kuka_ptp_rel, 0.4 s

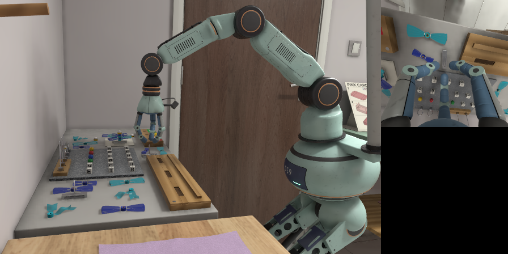R joints 4 36 75 1 58 -78, 575 -42 66, 0 0 -100, 28 96 0, 23, tips 0 -20 147, 17 9 147, -17 9 147. Torso joints 177. Base. Camera 687 1004 314, -23 -95 -19, -97 23 4

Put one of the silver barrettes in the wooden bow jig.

PTP_REL {A1 -0.07, A2 1.04, A3 -0.32, A4 -0.06, A5 -0.60, A6 0.60}
GRIP(23.8)
